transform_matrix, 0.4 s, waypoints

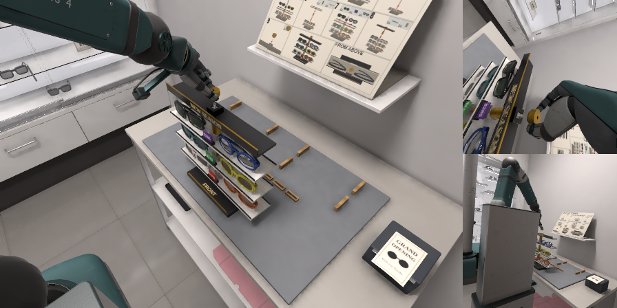R 253 -477 368, -27 -49 -83, 86 -51 2, 15, tips 15 24 124, 15 64 125, 7 45 63. Base. Camera -196 -159 712, 54 -44 -71, -66 -75 -3
matrix: 0.429 0.863 -0.268 0.253 0.710 -0.506 -0.490 -0.477 -0.558 0.020 -0.829 0.368; gripper: 0.015; thumb: 0.015 0.024 0.124; index: 0.015 0.064 0.125; middle: 0.007 0.045 0.063
base: 0.000 0.000 0.000

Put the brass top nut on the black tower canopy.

matrix: 0.443 0.858 -0.261 0.253 0.704 -0.513 -0.491 -0.477 -0.555 0.033 -0.831 0.351; gripper: 0.000; thumb: 0.016 0.037 0.121; index: 0.017 0.052 0.121
